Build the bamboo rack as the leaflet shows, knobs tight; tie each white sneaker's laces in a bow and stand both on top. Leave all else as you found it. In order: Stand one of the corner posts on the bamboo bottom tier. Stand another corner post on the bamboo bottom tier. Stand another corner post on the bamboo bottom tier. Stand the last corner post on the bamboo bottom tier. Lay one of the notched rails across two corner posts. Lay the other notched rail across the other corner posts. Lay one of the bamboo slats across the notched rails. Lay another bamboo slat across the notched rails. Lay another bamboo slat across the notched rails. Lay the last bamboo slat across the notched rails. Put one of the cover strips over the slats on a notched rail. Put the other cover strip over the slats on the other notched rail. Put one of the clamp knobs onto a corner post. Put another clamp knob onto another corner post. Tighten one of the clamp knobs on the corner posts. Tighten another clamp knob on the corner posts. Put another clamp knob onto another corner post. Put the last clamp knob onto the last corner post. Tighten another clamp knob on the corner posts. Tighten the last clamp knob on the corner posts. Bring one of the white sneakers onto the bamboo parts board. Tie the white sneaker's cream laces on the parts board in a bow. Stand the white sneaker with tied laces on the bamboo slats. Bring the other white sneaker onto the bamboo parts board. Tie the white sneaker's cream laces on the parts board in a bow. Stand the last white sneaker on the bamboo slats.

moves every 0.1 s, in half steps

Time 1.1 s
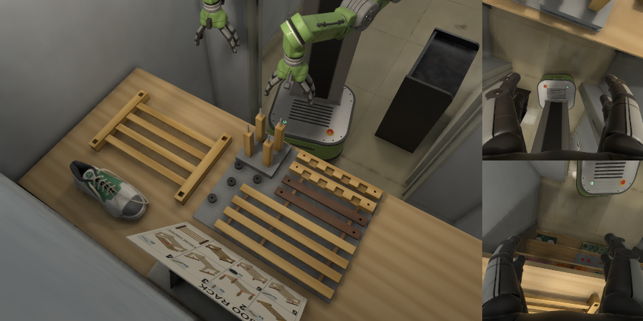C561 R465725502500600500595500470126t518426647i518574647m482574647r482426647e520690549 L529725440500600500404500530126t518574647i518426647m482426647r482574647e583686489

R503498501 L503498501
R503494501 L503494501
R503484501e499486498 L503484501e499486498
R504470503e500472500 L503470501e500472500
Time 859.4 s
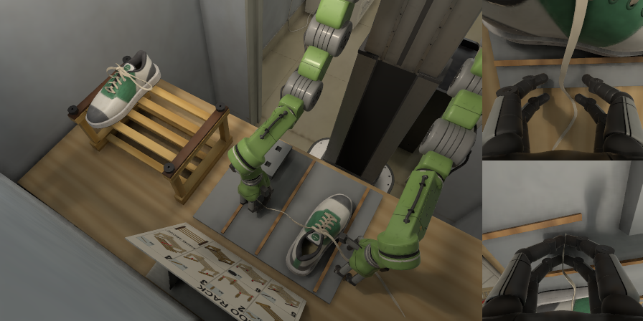C561 R501749353511599492568498573000t518497643i518509643m482506644r482494644e535701421 L564748306482598511558501581048t519534647i518470647m482472647r482528647e616684364

Lt500479499i500513499m500507500
Lt500479496i500515497
Lt500483496i500514497
Li500513497
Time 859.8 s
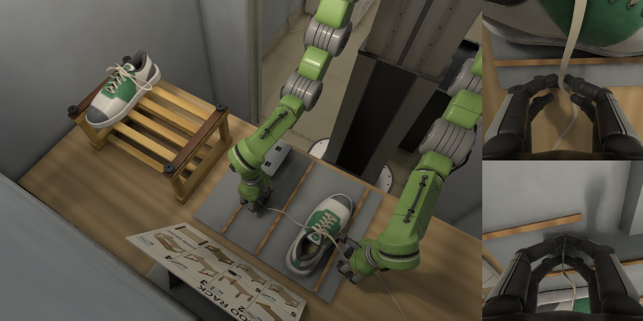C561 R501749353511599492568498573000t518497643i518509643m482506644r482494644e535701421 L564748306482598511558501581002t519505644i518488645m482478647r482521647e616684364

Li500512497
Li500509497
hold
hold
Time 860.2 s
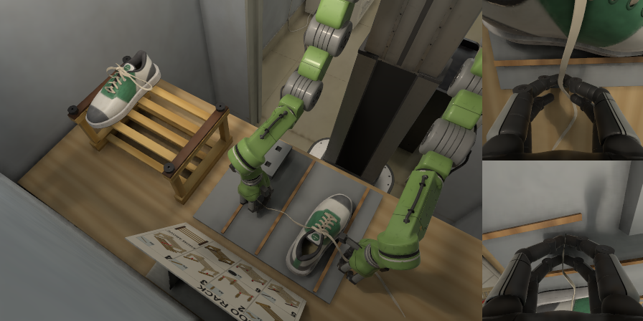C561 R501749353511599492568498573000t518497643i518509643m482506644r482494644e535701421 L564748306482598511558501581000t519504644i518492645m482478647r482521647e616684364

L513498495499500498500
L524498490498500496500
L528500488497500495500
L527500486495500496500
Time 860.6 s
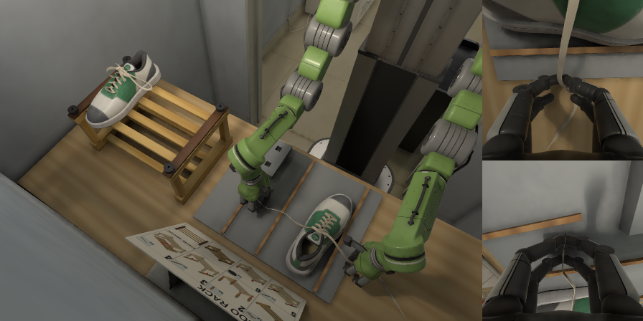C561 R501749353511599492568498573000t518497643i518509643m482506644r482494644e535701421 L567748304485598510558501581000t519504644i518492645m482478647r482521647e617684364

L527498486495500496500
L528498488497500495500
L526500489497500495500
L526500489497500495500
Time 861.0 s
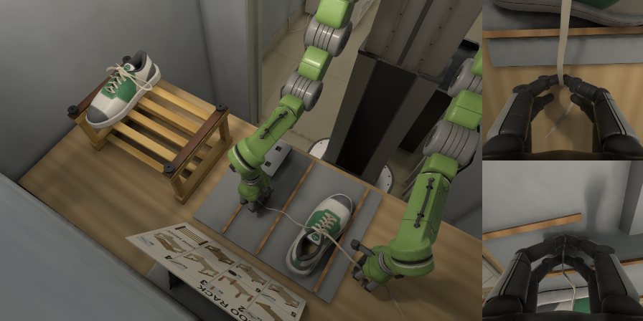C561 R501749353511599492568498573000t518497643i518509643m482506644r482494644e535701421 L573749301488599508558501581000t519504644i518492645m482479647r482521647e618684364

L528500488495500496500
L527502486495500496500
L528504488497500495500
L528502488497500495500
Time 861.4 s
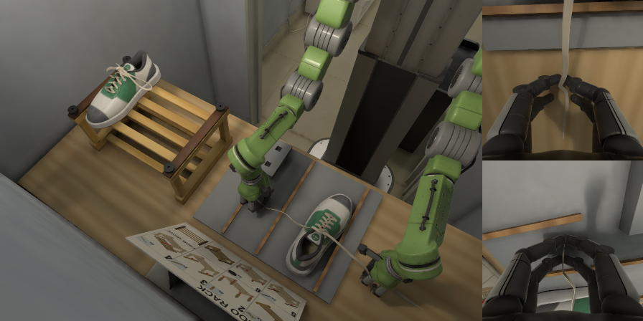C561 R501749353511599492568498573000t518497643i518509643m482506644r482494644e535701421 L579749297492600505558500581000t519504644i518492645m482479647r482521647e620685363

L528502488497500495500
L524502490
L515502494
L506500499497500499500
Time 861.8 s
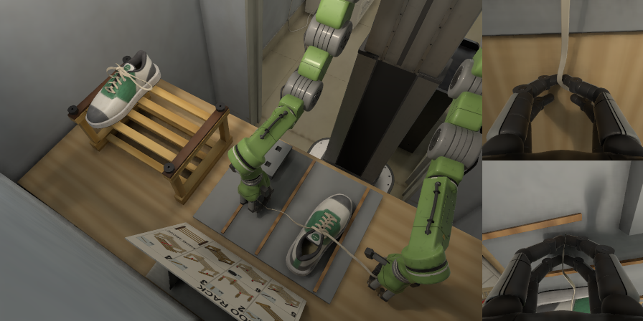C561 R501749353511599492568498573000t518497643i518509643m482506644r482494644e535701421 L583750295493600504558500581000t519504644i518492645m482479647r482521647e621685362

hold
hold
hold
hold
L501496502494492489500
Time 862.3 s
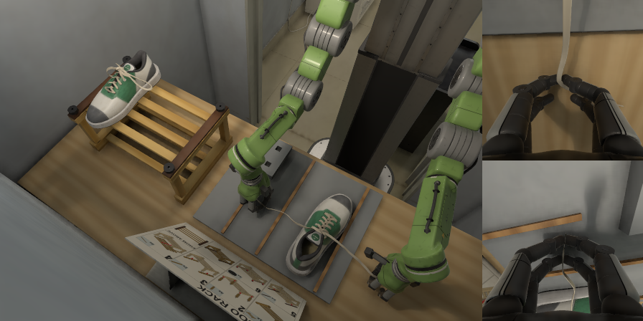C561 R501749353511599492568498573000t518497643i518509643m482506644r482494644e535701421 L583750295494600503558501581000t519504644i518492645m482479647r482521647e621685363

L500494504489484479500
L498492505486482473500
L498494505486482473500
L498494505487480475500
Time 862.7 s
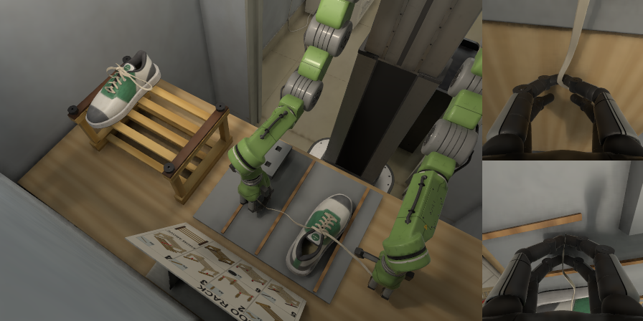C561 R501749353511599492568498573000t518497643i518509643m482506644r482494644e535701421 L583749295508600496549499587000t519504644i518492645m482479647r482521647e617685365

L501496506488478477500
L500496504492472484500
L501498506498468492500
L501498506500466496500
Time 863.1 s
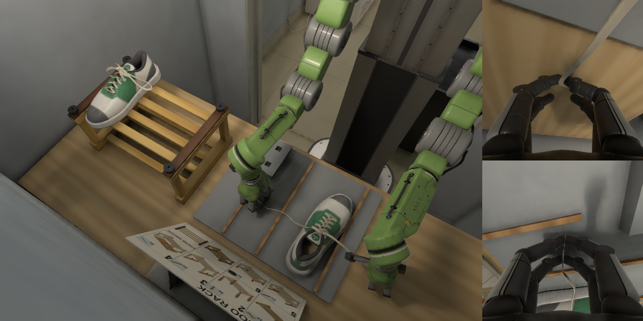C561 R501749353511599492568498573000t518497643i518509643m482506644r482494644e535701421 L584748296524597492532500595000t519504644i518492645m482479647r482521647e613683364

L503498505499466498500
L503498505499466498500
L503498505499466498500
L501498506499466503500
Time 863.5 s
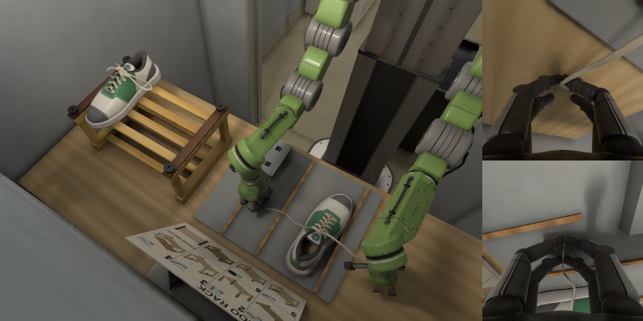C561 R501749353511599492568498573000t518497643i518509643m482506644r482494644e535701421 L584748297527596499508499600000t519504644i518492645m482479647r482521647e611680361

L501498506499466507500
L501500506498466510500
L503500505498466510500
L504500507498466510500
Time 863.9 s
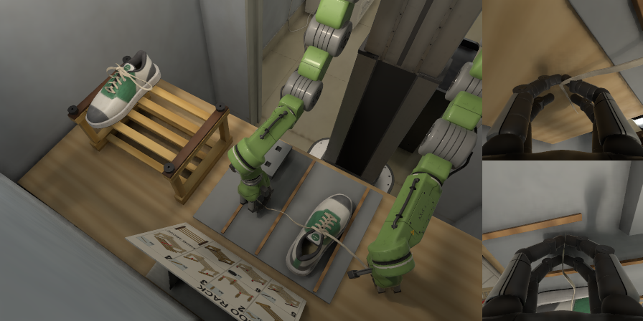C561 R501749353511599492568498573000t518497643i518509643m482506644r482494644e535701421 L584749298522598504482500598000t519504644i518492645m482479647r482521647e613678360

L503498505497470508500
L501500506498480505500
hold
L501500502
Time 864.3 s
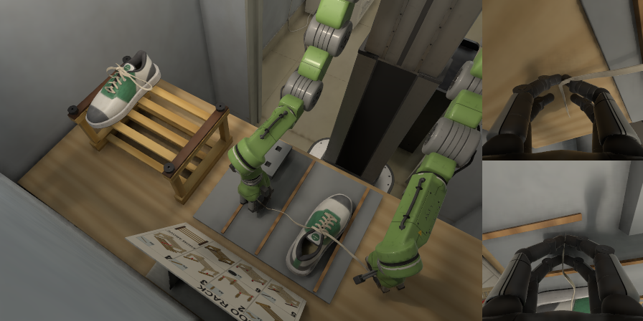C561 R501749353511599492568498573000t518497643i518509643m482506644r482494644e535701421 L584749299516599506465500594000t519504644i518492645m482479647r482521647e614678361

hold
L501498502499500503500
L504500503494500514500
L505502504489500526500
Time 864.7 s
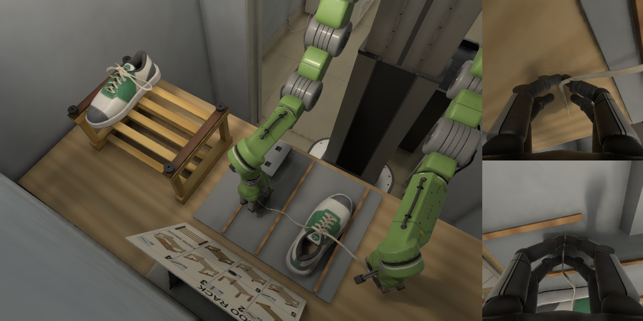C561 R501749353511599492568498573000t518497643i518509643m482506644r482494644e535701421 L584749299512599505465500594000t519504644i518492645m482479647r482521647e616679362

L505502504485500532500
L505502504484500535500
L505504504484498535500
L504506503486498534500
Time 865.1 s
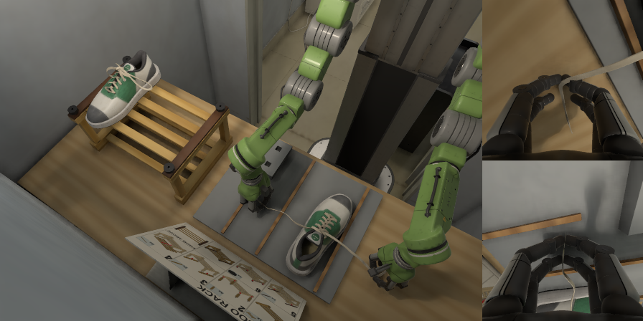C561 R501749353511599492568498573000t518497643i518509643m482506644r482494644e535701421 L584750299487599494464501593000t519504644i518492645m482479647r482521647e625685372

L504506503485500532500
L502504504487500531500
L502502504490500521500
hold
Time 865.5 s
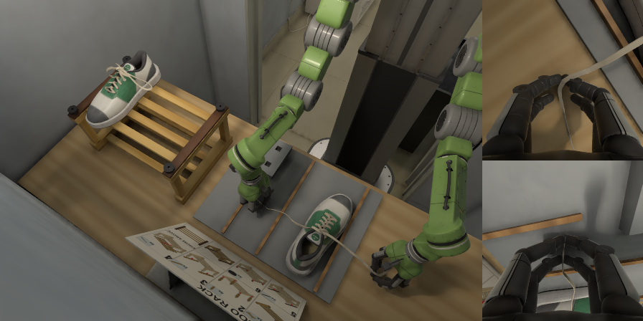C561 R501749353511599492568498573000t518497643i518509643m482506644r482494644e535701421 L584750299467593486464501593000t519504644i518492645m482479647r482521647e631689380

hold
hold
L503504501498500505500
L504506503496500509500
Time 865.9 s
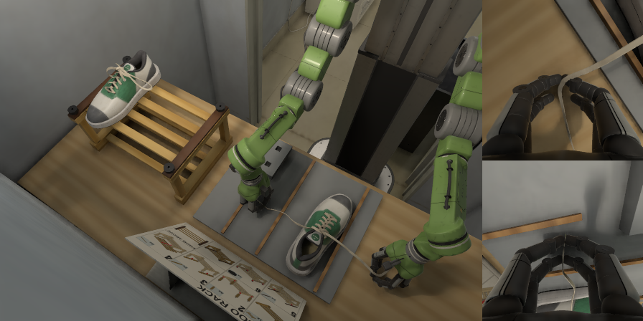C561 R501749353511599492568498573000t518497643i518509643m482506644r482494644e535701421 L583750299467593486464501593000t519504644i518492645m482479647r482521647e632689381

L504504503496500509500
hold
hold
hold
hold
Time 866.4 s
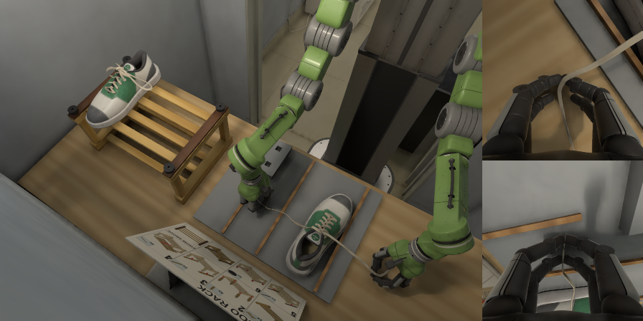C561 R501749353511599492568498573000t518497643i518509643m482506644r482494644e535701421 L584751299462591484464501593000t519504644i518492645m482479647r482521647e633690382

hold
Lm500512498
Lm500517494r500491501
Lm500517494r500485496
Lm500515493
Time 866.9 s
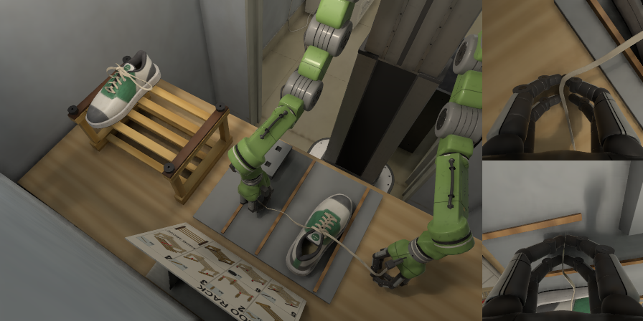C561 R501749353511599492568498573000t518497643i518509643m482506644r482494644e535701421 L584751299462591484464501593000t519504644i518492645m482493642r482515647e633690382

Lm500511495
hold
hold
hold
hold
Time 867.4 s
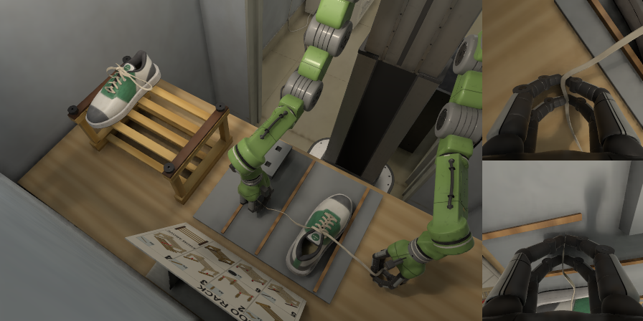C561 R501749353511599492568498573000t518497643i518509643m482506644r482494644e535701421 L584751299462591484464501593000t519504644i518492645m482500639r482511645e633690382

R501490502499498498500 L501492497504514495500
R500480500 L502484495510528493500
R498474501499498498500 L500478491510534493500
R498474501498500496500 L501478493510536493500
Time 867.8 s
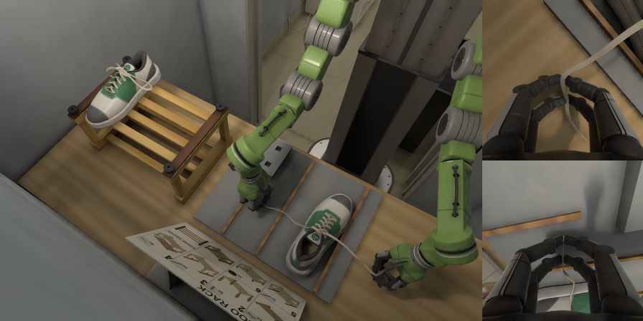C561 R501746353512599492567498574000t518497643i518509643m482506644r482494644e535700421 L584749298464593494479498598000t519504644i518492645m482500639r482511645e631688375

R498476501496500497500 L502478495512536492500
R496474502497498499500 L502476495512536492500
R496474502499498498500 L501476493510536493500
R496474502499498498500 L501476493508536494500
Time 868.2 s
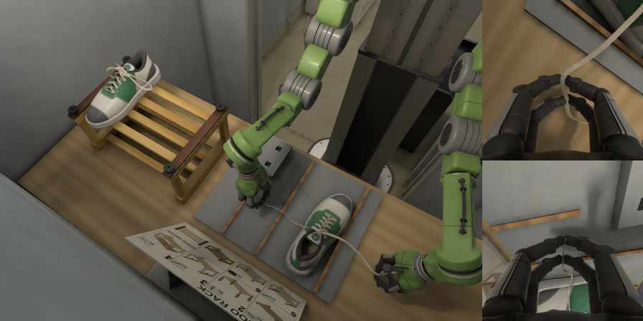C561 R500741353514599490566498575000t518497643i518509643m482506644r482494644e534698421 L584745297470595510505491600000t519504644i518492645m482500639r482511645e627682364

R496474500498496496500 L503474494504536495500
R496474500 L506470495498536496500
R494474501499498498500 L508466494493536499500
R495476503499498498500 L508464494490536503500
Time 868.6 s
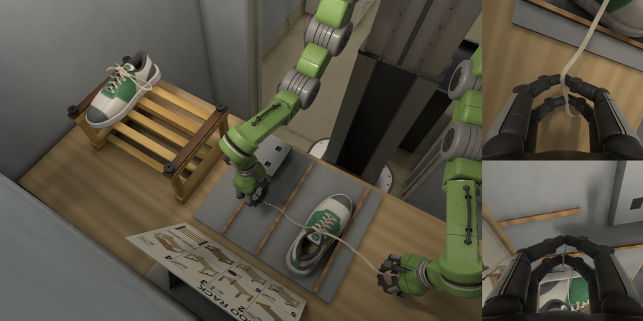C561 R499736352515598490565498576000t518497643i518509643m482506644r482494644e532696419 L585740295475596516528491596000t519504644i518492645m482500639r482511645e625678359

R495474503497496499500 L510464493490536503500
R494474501497496499500 L508464494489536501500
R494476501 L508464494489534501500
R496478500499498498500 L509468495490532503500
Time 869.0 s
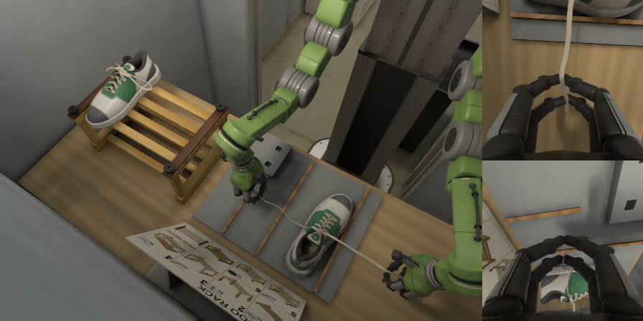C561 R497731352516598489563499577000t518497643i518509643m482506644r482494644e531693419 L587731293478596515555500584000t519504644i518492645m482500639r482511645e625676358

R498486501499498498500 L505480497495520503500
L503492501498508501500
hold
hold
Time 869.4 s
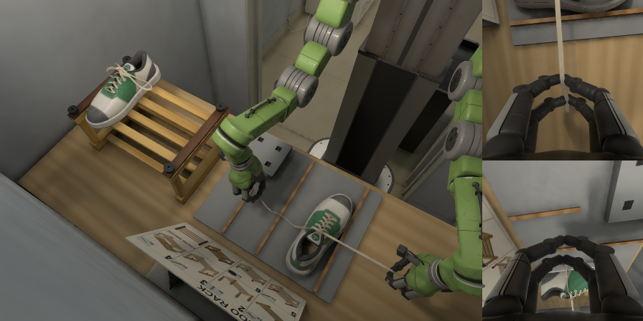C561 R497729352517598488562498578000t518497643i518509643m482506644r482494644e530692418 L587729293478597514562503578000t519504645i518492645m482500639r482511645e625675357

hold
hold
R504498503
hold
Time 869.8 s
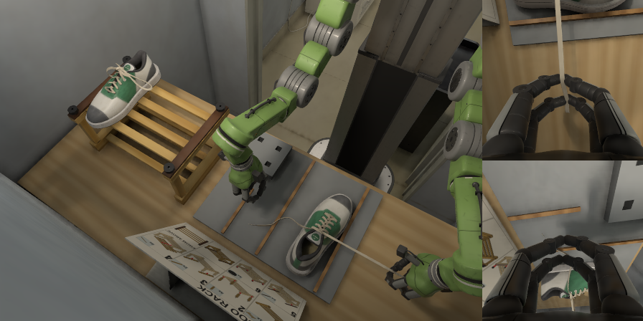C561 R497729352517598488563498578000t518497643i518509643m482506644r482494644e530692418 L587729293478597514562503578000t519504645i518492645m482500639r482511645e625675357

hold
hold
hold
hold
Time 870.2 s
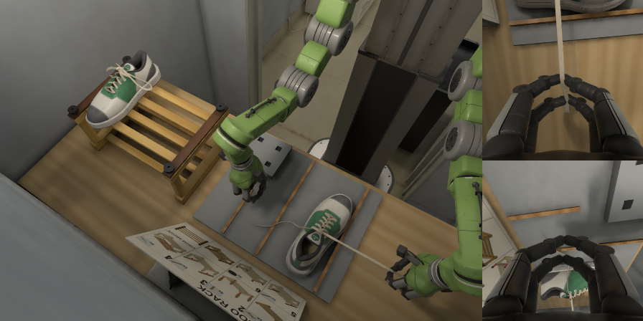C561 R497729352517598488562498578000t518497643i518509643m482506644r482494644e530692418 L587729293478597514562503578000t519504645i518492645m482500639r482511645e625675357

hold
hold
hold
hold
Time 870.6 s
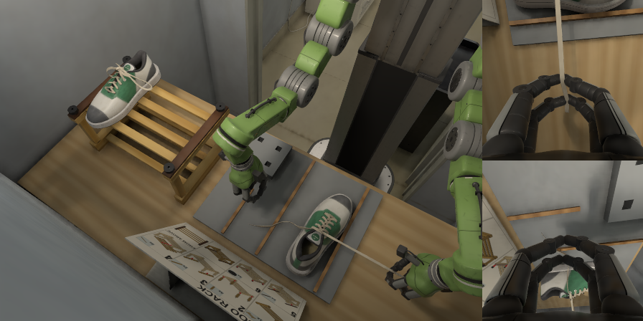C561 R497729352517598488562498578000t518497643i518509643m482506644r482494644e530692418 L587729293478597514562503578000t519504645i518492645m482500639r482511645e625675357

hold
Rt500502500i500492498m500498501r500502501
Rt500481504i500513504m500513503r500487503
Rm500512502r500488502
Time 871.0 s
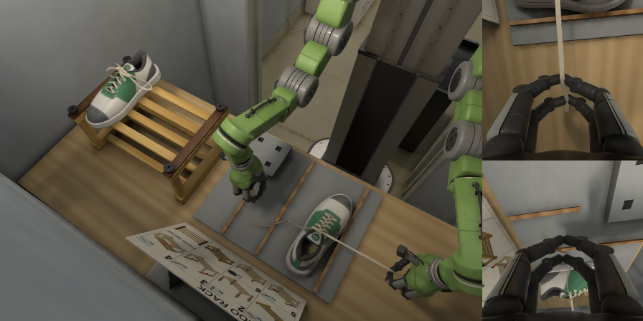C561 R497729352517598488562498578000t518493645i518509644m482508645r482492645e530692418 L587729293478597514562503578000t519504645i518492645m482500639r482511645e625675357

Rm500511501r500489501
Rm500507500r500493500
hold
hold
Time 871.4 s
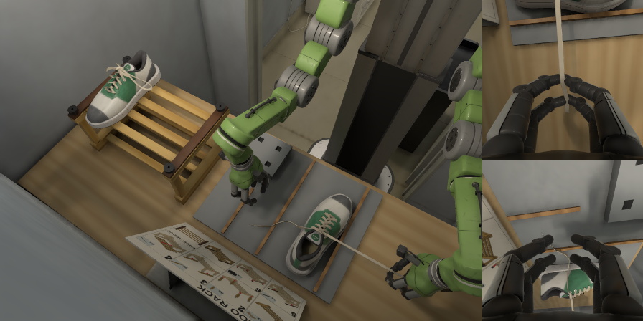C561 R497729352517598488562498578026t518479647i518521647m482520646r482480646e530692418 L587729293478597514562503578000t519504645i518492645m482500639r482511645e625675357

hold
hold
hold
R519506493494500489500
R537516481488502481500
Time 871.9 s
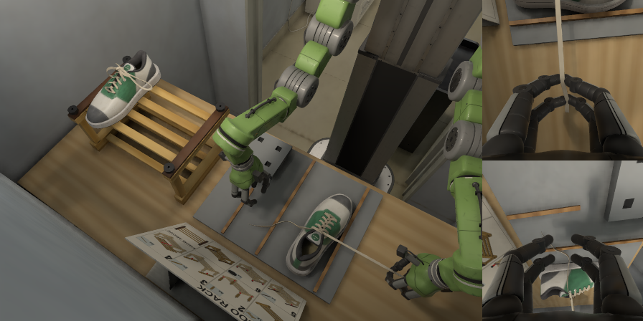C561 R499729351520597487562498578027t518479647i518521647m482521646r482479646e530692419 L587729293478597514562503578000t519504645i518492645m482500639r482511645e625675357

R550524474484504474500
R556526473483504471500
R560528471482504469500
R560528471483504471500
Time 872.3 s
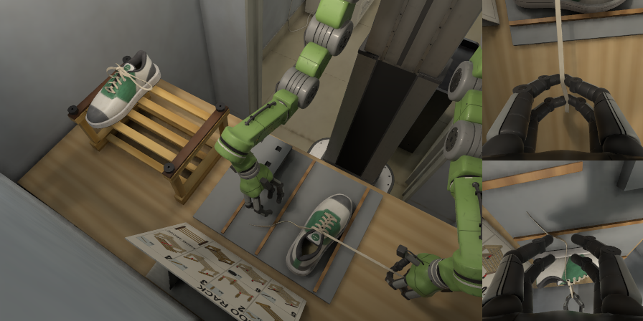C561 R510735345538589475564494577027t518479647i518521647m482521646r482479646e532696421 L587729293478597514562503578000t519504645i518492645m482500639r482511645e625675357

R556528473484504472500
R550530474486502478500
R541532479491502487500
R532534483495502494500
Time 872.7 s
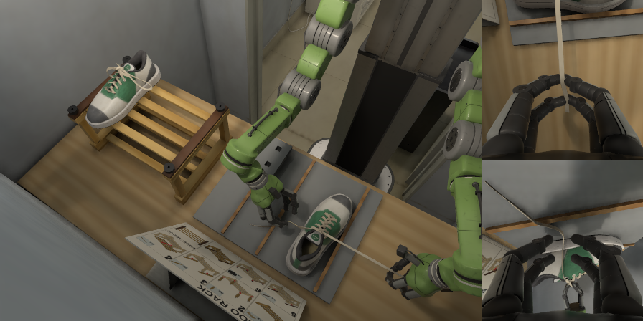C561 R521741338550580467564491576027t518479647i518521647m482521646r482479646e534700422 L587729293478597514562503578000t519504645i518492645m482500639r482511645e625675357

R525532487
R521528489
R518522491
R513518495
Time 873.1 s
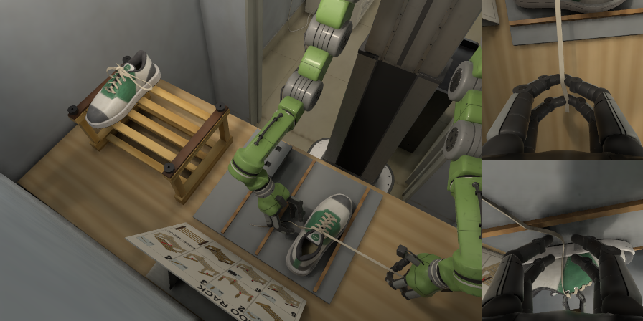C561 R525748336551579466564491576027t518479647i518521647m482521646r482479646e536701422 L587729293478597514562503578000t519504645i518492645m482500639r482511645e625675357

R508508498
hold
Rt501499500
Rt502498501
